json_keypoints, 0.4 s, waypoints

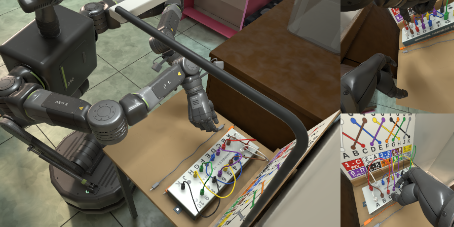R 645 8 158, 50 16 -85, 30 -95 0, 8, tips 15 30 124, 15 63 125, 6 44 75, -10 40 66, -21 39 59. L 489 150 119, 0 0 -100, -100 -5 0, 55, tips 15 1 124, 15 -94 125, 7 -44 74, -10 -40 66, -22 -39 59. Base. Camera 714 -543 900, -24 57 -79, 92 39 0
{"right": {"points": [584.8, -11.3, 260.6, 640.4, 21.4, 158.4, 648.9, -5.7, 158.3], "thumb": [15.1, 30.0, 124.5], "index": [15.2, 63.2, 125.2], "middle": [6.3, 43.5, 74.6], "ring": [-9.9, 40.1, 66.1], "little": [-21.4, 39.3, 59.3]}, "left": {"points": [488.7, 150.7, 238.6, 451.2, 148.6, 118.6, 526.0, 152.3, 118.6], "thumb": [14.7, 0.9, 124.4], "index": [14.6, -94.4, 125.3], "middle": [6.7, -43.6, 74.2], "ring": [-10.0, -40.2, 65.9], "little": [-21.6, -38.8, 59.3]}, "base": [0.0, 0.0, 0.000]}

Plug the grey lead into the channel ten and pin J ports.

{"right": {"points": [573.9, -28.3, 260.4, 628.0, 9.2, 158.2, 639.6, -27.4, 158.1], "thumb": [15.1, 21.0, 124.5], "index": [15.2, 72.2, 125.2], "middle": [6.2, 43.4, 73.9], "ring": [-9.9, 40.1, 65.7], "little": [-21.2, 39.3, 59.3]}, "left": {"points": [488.5, 150.8, 238.8, 451.1, 148.6, 118.8, 525.8, 152.4, 118.8], "thumb": [14.8, 0.8, 124.4], "index": [14.6, -94.6, 125.3], "middle": [6.6, -43.6, 73.8], "ring": [-10.1, -40.2, 65.8], "little": [-21.1, -39.2, 58.9]}, "base": [0.1, 0.1, 0.000]}
